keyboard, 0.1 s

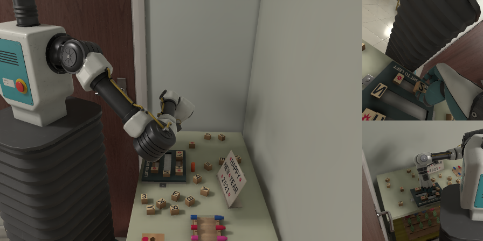R -86 700 1055, 0 100 0, -100 0 1, 12, tips 15 28 124, 15 65 125, 6 45 63, -10 43 56, -22 42 51. Base. Camera 1583, 1 46 89, 100 -2 0

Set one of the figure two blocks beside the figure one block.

> s1 x12
